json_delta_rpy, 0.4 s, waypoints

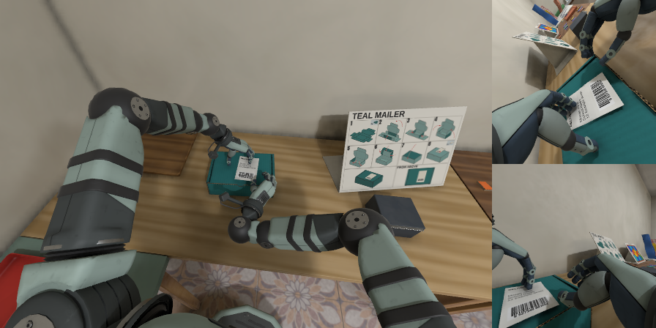R 530 126 109, 80 37 -46, 58 -67 46, 25, tips 13 20 105, 18 58 105, 3 58 105, -10 58 102. L 595 226 89, -2 3 -100, -52 86 3, 66, tips 13 0 105, 18 -78 105, 3 -80 105, -10 -79 102. Base. Head 20 49. Camera 127 29 655, 62 23 -75, 34 -94 0

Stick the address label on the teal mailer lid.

{"right": {"position": {"x": 27.2, "y": -31.5, "z": -16.9}, "rotation": {"roll": 0.0, "pitch": 0.1, "yaw": 0.0}, "thumb": {"thumb_x": -0.2, "thumb_y": -0.3, "thumb_z": 0.0}, "middle": {"middle_x": -0.7, "middle_y": -0.1, "middle_z": -0.1}, "ring": {"ring_x": 0.0, "ring_y": 0.1, "ring_z": 0.0}}, "left": {"position": {"x": -0.7, "y": 1.1, "z": -4.9}, "rotation": {"roll": 0.7, "pitch": 0.9, "yaw": 0.3}, "grip": 0.80, "thumb": {"thumb_x": 0.3, "thumb_y": 0.8, "thumb_z": 0.0}, "index": {"index_x": 0.0, "index_y": 0.2, "index_z": 0.0}, "middle": {"middle_x": 0.0, "middle_y": 3.4, "middle_z": 0.1}, "ring": {"ring_x": 0.0, "ring_y": -0.2, "ring_z": 0.0}}, "base": {"forward": 0.0, "left": 0.1, "turn_left": 0.0}, "head": {"pan": -0.2, "tilt": 0.0}}
